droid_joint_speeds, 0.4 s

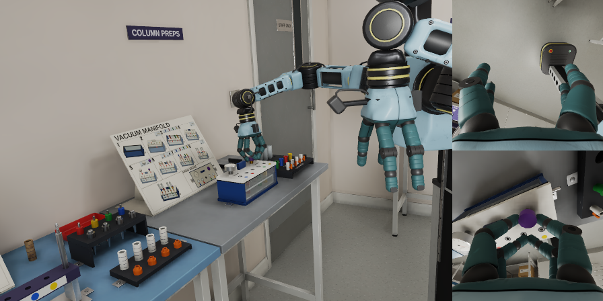R joints 101 56 -110 89 -74 80 -6, 497 -283 114, -9 14 -99, -81 -58 -1, 20, tips 19 -18 130, 19 18 131, -19 5 126, -19 -5 126. L joints 111 104 -82 127 -76 115 -65, 291 418 265, 0 0 -100, 0 -100 0, 112, tips 19 66 131, 19 -66 131, -19 -66 131, -19 66 131. Torso joints 732. Base. Camera 510 972 451, 7 -97 -23, -99 -5 -9

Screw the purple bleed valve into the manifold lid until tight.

[0.06, 0.12, -0.06, 0.20, -0.19, -0.32, 2.06, 0.95, 0.000, 0.000, 0.000, 0.000, 0.000, 0.000, 0.000, 0.000, 0.000, 0.000, 0.000, 0.000, 0.00, 0.00, 0.00, 0.00, 0.00, 0.00, 0.00, 0.00, 0.000, 0.000, 0.000, 0.000, 0.000, 0.000, 0.000, 0.000, 0.000, 0.000, 0.000, 0.000, 0.001, 0.000, 0.000, 0.000]
